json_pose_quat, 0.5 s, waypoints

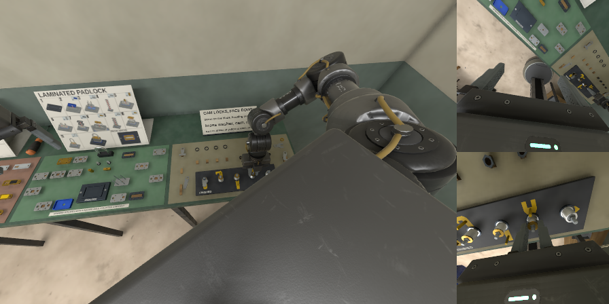R 307 -325 48, -11 6 -99, -49 -87 0, 20. L 549 228 406, 0 0 -100, 0 -100 0, 110. Head -36 58. Camera 106 -40 746, 43 -31 -85, -58 -81 0
{"right": {"position": [0.307, -0.325, 0.048], "rotation": [0.017, -0.966, 0.251, 0.060], "gripper": 0.020}, "left": {"position": [0.549, 0.228, 0.406], "rotation": [0.000, -1.000, 0.000, 0.000], "gripper": 0.110}, "head": [-0.624, 1.007]}

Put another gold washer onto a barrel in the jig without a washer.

{"right": {"gripper": 0.035}, "left": {"rotation": [0.000, -1.000, -0.001, 0.001]}, "head": [-0.622, 1.007]}
